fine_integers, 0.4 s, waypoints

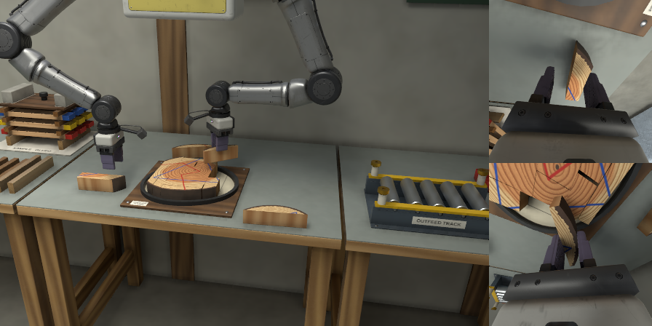R 70 -78 925, 0 0 -100, 80 60 0, 25. L -47 244 890, 0 -1 -100, -100 -1 0, 51. Base. Camera -1248 -352 1454, 91 13 -40, 15 -99 2
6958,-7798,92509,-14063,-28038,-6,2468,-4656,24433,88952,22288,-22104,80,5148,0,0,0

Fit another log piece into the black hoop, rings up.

11679,-1120,91940,-21624,-22818,-103,1643,-7032,28535,87678,22385,-22006,81,5148,3,-3,3
